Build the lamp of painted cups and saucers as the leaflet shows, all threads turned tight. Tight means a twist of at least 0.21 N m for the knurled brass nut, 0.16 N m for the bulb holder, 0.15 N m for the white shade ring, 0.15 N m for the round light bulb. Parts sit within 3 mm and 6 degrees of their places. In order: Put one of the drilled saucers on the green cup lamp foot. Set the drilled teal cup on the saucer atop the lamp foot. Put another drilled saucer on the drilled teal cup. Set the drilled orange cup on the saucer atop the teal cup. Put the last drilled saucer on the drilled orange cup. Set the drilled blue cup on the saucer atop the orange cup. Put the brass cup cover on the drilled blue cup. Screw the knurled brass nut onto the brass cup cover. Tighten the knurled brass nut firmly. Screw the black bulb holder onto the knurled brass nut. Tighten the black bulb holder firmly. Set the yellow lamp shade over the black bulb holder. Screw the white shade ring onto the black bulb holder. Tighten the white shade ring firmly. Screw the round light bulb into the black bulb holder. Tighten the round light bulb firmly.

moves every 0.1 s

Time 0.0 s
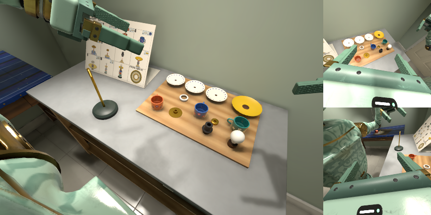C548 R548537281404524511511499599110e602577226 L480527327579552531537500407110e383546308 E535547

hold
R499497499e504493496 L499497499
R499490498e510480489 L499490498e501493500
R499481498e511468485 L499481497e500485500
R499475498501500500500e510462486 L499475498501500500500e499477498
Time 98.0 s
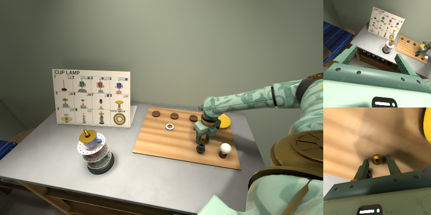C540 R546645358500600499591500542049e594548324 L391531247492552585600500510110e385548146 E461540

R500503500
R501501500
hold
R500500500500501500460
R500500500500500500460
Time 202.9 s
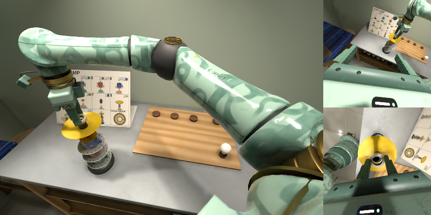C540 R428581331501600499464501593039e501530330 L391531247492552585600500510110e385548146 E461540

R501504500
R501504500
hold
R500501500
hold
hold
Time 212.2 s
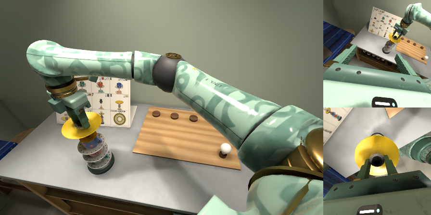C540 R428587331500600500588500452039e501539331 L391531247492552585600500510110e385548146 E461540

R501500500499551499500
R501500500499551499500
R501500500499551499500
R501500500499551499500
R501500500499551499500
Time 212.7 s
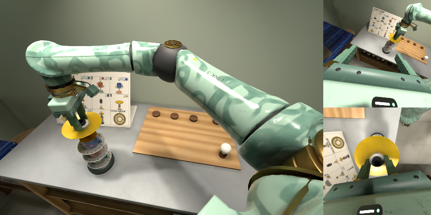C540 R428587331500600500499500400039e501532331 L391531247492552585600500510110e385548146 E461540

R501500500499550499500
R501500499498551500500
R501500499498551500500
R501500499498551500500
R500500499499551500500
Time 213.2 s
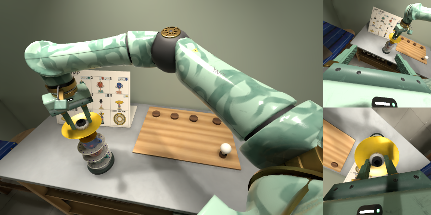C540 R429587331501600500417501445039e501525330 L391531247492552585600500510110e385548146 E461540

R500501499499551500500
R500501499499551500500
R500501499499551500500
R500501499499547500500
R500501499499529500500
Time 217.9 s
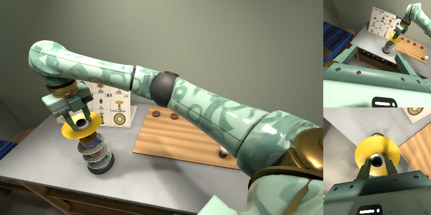C540 R428588331500600499570500571039e499550329 L391531247492552585600500510110e385548146 E461540

R501500501500552499500
R501500501500552499500
R501500501500552499500
R501500501500552499500
R501500501500552499500
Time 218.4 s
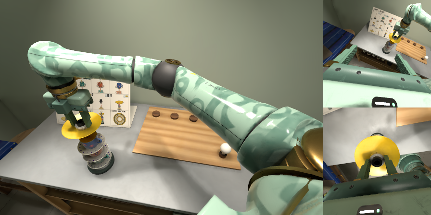C540 R428588331500600500598500481039e501543331 L391531247492552585600500510110e385548146 E461540

R501500501499552499500
R501500501499552499500
R501500500499552499500
R501500500499552499500
R501500500499552499500
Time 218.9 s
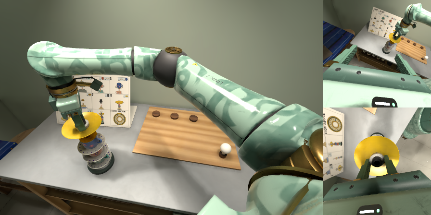C540 R428588331500600500538500407039e501536332 L391531247492552585600500510110e385548146 E461540

R501500500499551499500
R501500500499551499500
R501500500499551499500
R501500500498551499500
R501500500498551499500
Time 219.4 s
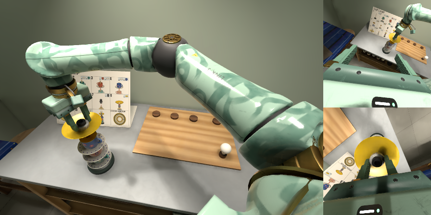C540 R429588331501600500444501417039e501529331 L391531247492552585600500510110e385548146 E461540

R501500500499551500500
R501500500499551500500
R501500499499551500500
R500500499499551500500
R500501499499551500500
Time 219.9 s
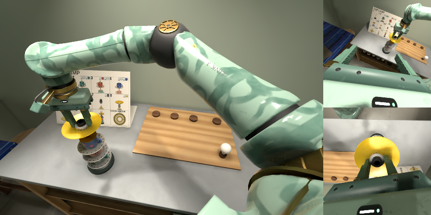C540 R429588331501600500400501501039e500522328 L391531247492552585600500510110e385548146 E461540

R500501499499547500500
R500500499500529500500
R500500499500510500512
hold
R501500500
hold
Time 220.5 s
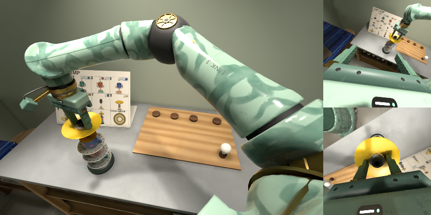C540 R429588331501600499407501536051e500519327 L391531247492552585600500510110e385548146 E461540

hold
hold
R500499500500478500500
R500499500500456501500e502508504
R500500500500449501500
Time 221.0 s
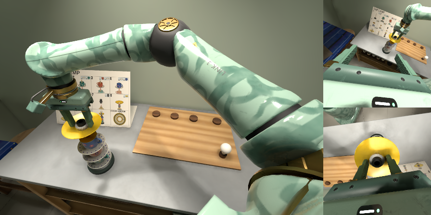C540 R429588331500600499400500494051e500521328 L391531247492552585600500510110e385548146 E461540

R501499500500449500500
R501499500501449500500
R500499500501449501500
R500500500500449501500
R501500500500450500500
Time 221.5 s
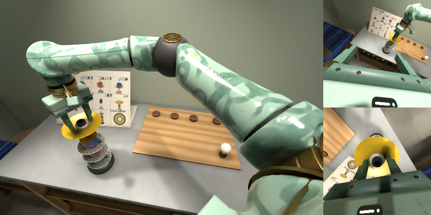C540 R429588331500600499442500419051e501528331 L391530247492552585600500510110e385548146 E461540

R500500500500450500500
R500500500500449500500
R501500500501449500500
R501500500501449501500
R500500500500449501500
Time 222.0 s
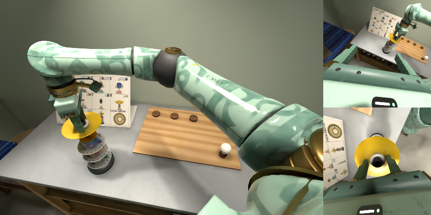C540 R429588331500600499535499406051e501536331 L391531247492552585600500510110e385548146 E461540

R500500500500449500500
R500500499501449500500
R501500499501449501500
R501499500500449501500
R501499500500449500500
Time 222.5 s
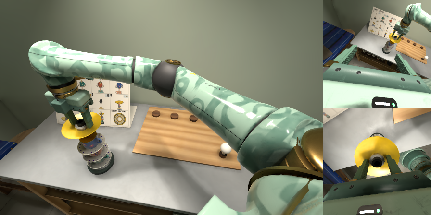C540 R429588331500600499599499487051e501543331 L391530247492552585600500510110e385548146 E461540

R500500500501449500500
R500500500501449501500
R500500499500449501500
R501500500500450500500
R501500500501450500500
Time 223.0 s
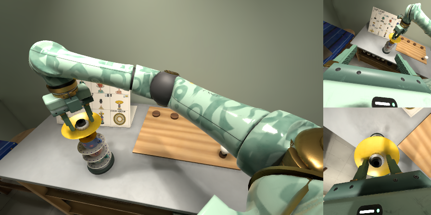C540 R429588331501600499566500575051e499549329 L391531247492552585600500510110e385548146 E461540

R500500500500453500500
R500500500500470500500
hold
hold
R500499499500501500460
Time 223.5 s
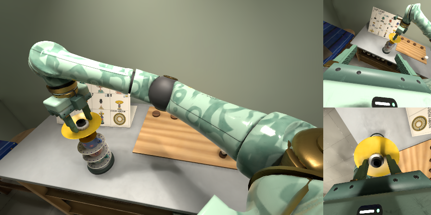C540 R429588331501600500535500594051e498552328 L391531247492552585600500510110e385548146 E461540

R500499499500500500460
R501499500500500500460
R501500501500500501490
R501500501500504500490
R501500501500522500490
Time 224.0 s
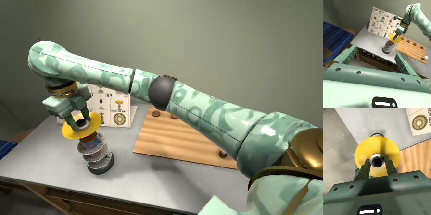C540 R428588331501600499542500591039e498552328 L391531247492552585600500510110e385548146 E461540

R501500501500542500500
R501500501500551499500
R501500501500552500500
R501500501500552500500
R501500501499552499500
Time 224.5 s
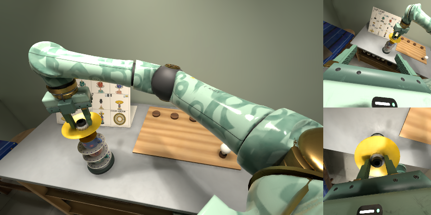C540 R428588331500600500598500519039e500546331 L391531247492552585600500510110e385548146 E461540

R501500500499552499500
R501500500500553499500
R501500500500553499500
R501500500499552499500
R501500500499551499500
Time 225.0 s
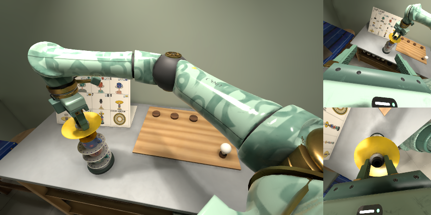C540 R429588331500600500569500428039e501538332 L391531247492552585600500510110e385548146 E461540

R500500500499551499500
R500500500499551499500
R500500500499551499500
R500500500499552499500
R500500500499552499500
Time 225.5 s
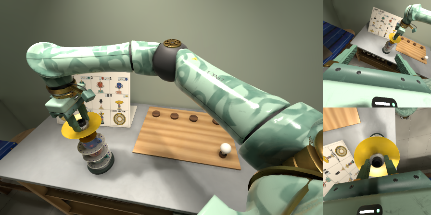C540 R428588331500600500487500401039e501531331 L391531247492552585600500510110e385548146 E461540

R500500500499551500500
R500500500499551500500
R500501500499552500500
R500501500499552500500
R500501500499551500500
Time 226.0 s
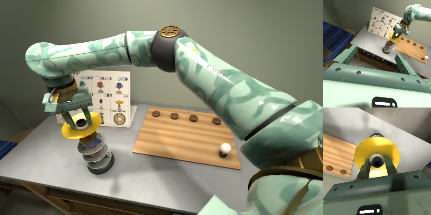C540 R429588331501600500406501465039e501525330 L391531247492552585600500510110e385548146 E461540

R500501500499547500500
R500501500499530500500
hold
hold
hold
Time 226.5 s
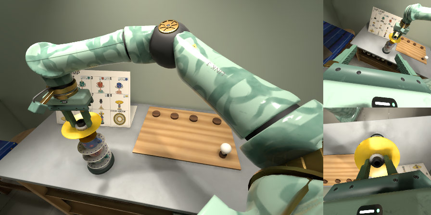C540 R429588331501600499400501499039e500522329 L391531247492552585600500510110e385548146 E461540

R500501500500502500518
hold
hold
hold
hold
hold
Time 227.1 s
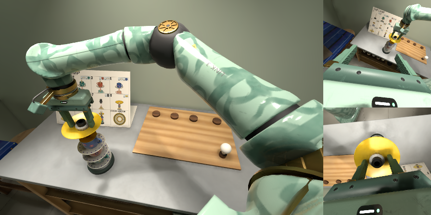C540 R429589331501600499400501500057e500522328 L391530247492552585600500510110e385548146 E461540

R500486500500490500500
R503473499500478501507
R517474499500472501500
R532483501501471500500
R543496503500470500500
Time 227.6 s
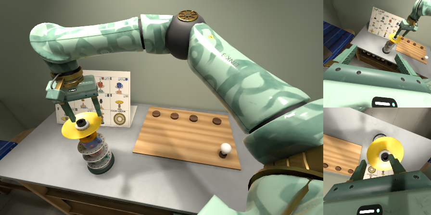C540 R438579332500600500410500457064e508518332 L391531247492552585600500510110e385548146 E461540

R549507502500470500500
R551513502500470499500
R552514502500470499500
R552514502500470499500
R552513502500470499500
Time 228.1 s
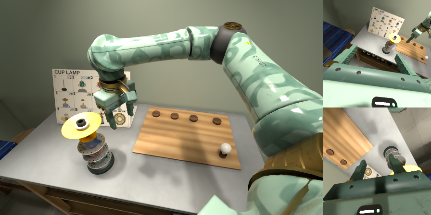C540 R463585333500600500443500418064e535525342 L391531247492552585600500510110e385548146 E461540

R551513502499470499500
R551514502499470499500
R551514502500470499500
R552514502500469499500
R552514502500469499500
